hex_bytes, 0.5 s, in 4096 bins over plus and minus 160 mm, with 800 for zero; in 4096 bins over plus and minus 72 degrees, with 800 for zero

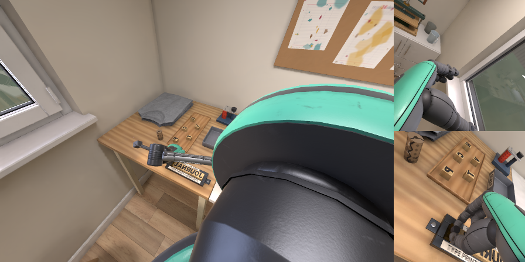R -99 565 395, -4 100 6, 42 -4 91, 3, tips 15 33 124, 16 58 125, 7 45 62, -10 43 56, -22 42 51. L -533 -19 -235, -89 24 38, 36 -14 92, 96, tips 15 12 123, 21 -106 124, 4 -106 125, -13 -107 122, -28 -104 102. Base. Head -52 42. Camera 606, 2 68 73, 100 -3 0

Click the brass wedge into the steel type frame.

7FE8077EE84B806802F147F773A8367EA8AF832800800800800800800800800800800800800800800800000800800800800800800800800800800800800800800800800800800800800
